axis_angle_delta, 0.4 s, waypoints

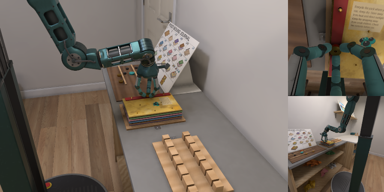R 475 23 75, 0 -1 -100, -41 -91 1, 19, tips 0 -19 151, 15 9 151, -14 8 151. Base. Camera 212 -948 630, 21 84 -49, 97 -25 0

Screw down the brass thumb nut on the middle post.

position: 0.0 -0.1 0.1; rotation: -0.01 -0.01 -1.00 50.7; gripper: 1.9; thumb: 0.0 -0.1 0.0; index: 0.1 0.0 0.0; middle: -0.1 0.0 0.0
base: 0.0 0.0 0.0
